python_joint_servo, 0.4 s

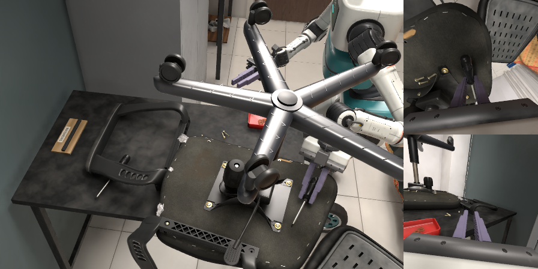R joints 20 15 -63 100 -36 -11 -120, 454 169 828, 59 81 0, 81 -59 0, 18. L joints -53 42 78 120 52 -97 -136, 172 674 855, 15 41 -90, -93 36 1, 21. Torso joints 278. Base. Camera 339 1448 1845, 13 -69 -72, -98 -21 2
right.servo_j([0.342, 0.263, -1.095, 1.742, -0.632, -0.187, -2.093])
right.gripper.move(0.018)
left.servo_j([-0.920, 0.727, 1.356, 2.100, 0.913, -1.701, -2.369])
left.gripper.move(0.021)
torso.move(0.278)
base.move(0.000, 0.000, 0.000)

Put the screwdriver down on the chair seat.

left.servo_j([-0.918, 0.714, 1.339, 2.104, 0.905, -1.683, -2.368])
left.gripper.move(0.000)
